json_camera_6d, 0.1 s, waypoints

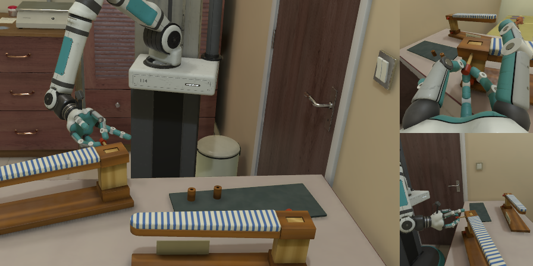R -292 23 1449, 67 52 -53, -53 84 14, 14, tips 0 -14 146, 89 -29 145, 9 12 146, -9 13 147, -100 -32 140. Base. Camera 1629, 6 -90 -44
{"arm": {"position": [-0.292, 0.023, 1.449], "rotation": [-0.519, -0.183, -0.835, -0.528, 0.837, 0.144], "gripper": 0.014, "thumb": [0.000, -0.014, 0.146], "index": [0.089, -0.029, 0.145], "middle": [0.009, 0.012, 0.146], "ring": [-0.009, 0.013, 0.147], "little": [-0.100, -0.032, 0.140]}, "base": [0.000, 0.000, 0.000]}

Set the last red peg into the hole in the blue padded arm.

{"arm": {"position": [-0.290, 0.023, 1.449], "rotation": [-0.516, -0.181, -0.837, -0.528, 0.837, 0.145], "gripper": 0.018, "thumb": [0.000, -0.017, 0.147], "index": [0.089, -0.029, 0.145], "middle": [0.011, 0.014, 0.146], "ring": [-0.011, 0.015, 0.147], "little": [-0.099, -0.032, 0.140]}, "base": [0.000, -0.001, 0.000]}
